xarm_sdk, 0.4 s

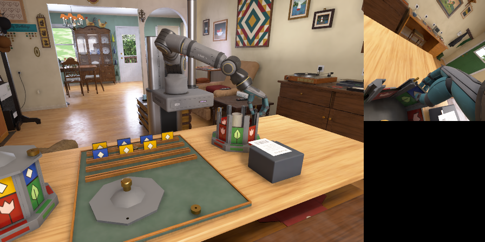R 563 148 136, 1 3 -100, 61 79 3, 15, tips 12 25 104, 17 52 105, 3 53 105. Base. Camera 1210 -458 381, -87 37 -32, 40 92 -2
arm.set_servo_cartesian([563.3, 148.2, 135.6, 178.2, -0.4, 142.5])
arm.set_gripper_position(158)
arm.move_thumb(12.3, 25.0, 104.5)
arm.move_index(17.4, 52.3, 105.5)
arm.move_middle(3.1, 52.8, 104.8)
base.move(0.0, 0.0, 0.0)

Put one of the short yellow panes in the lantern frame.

arm.set_servo_cartesian([563.3, 148.6, 149.4, 178.2, -0.4, 142.5])
arm.set_gripper_position(191)
arm.move_thumb(12.4, 23.9, 104.4)
arm.move_index(17.4, 54.6, 105.6)
arm.move_middle(3.1, 54.7, 104.9)
base.move(0.1, -0.1, 0.0)
